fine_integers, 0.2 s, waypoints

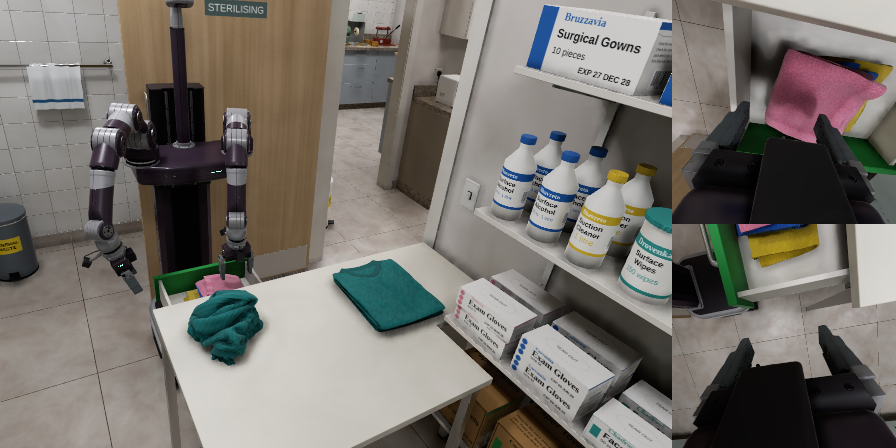R 460 -313 841, -1 35 -94, 100 0 -1, 94. L 473 34 789, -1 0 -100, 0 -100 0, 94. Base. Camera 1825 -456 1815, -73 49 -48, 51 86 10
45977,-31319,84116,-20300,-20217,-3538,9392,47305,3394,78896,31384,-63,-104,9400,0,0,0

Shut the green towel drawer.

45979,-31333,84113,-20307,-20222,-3530,9392,47247,3477,81406,31394,-63,-121,9400,19,7,0
